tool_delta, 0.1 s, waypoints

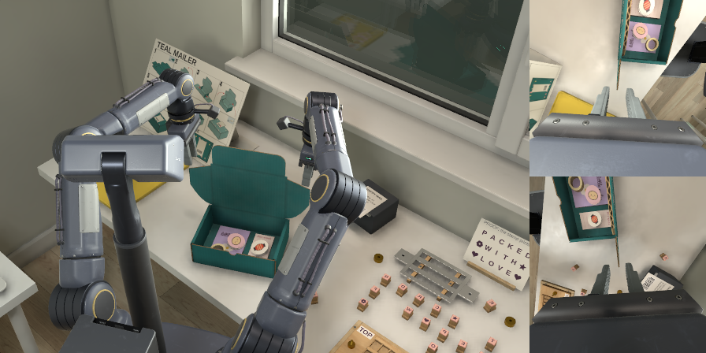R 111 1105 1241, -10 99 -1, 26 3 96, 26. L -199 1106 1325, 9 99 -6, -26 -4 -97, 28. Base. Camera 1343, 0 66 75, 100 0 0

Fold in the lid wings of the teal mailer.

R500500505500500500500 L500500504501500499500 B500499501
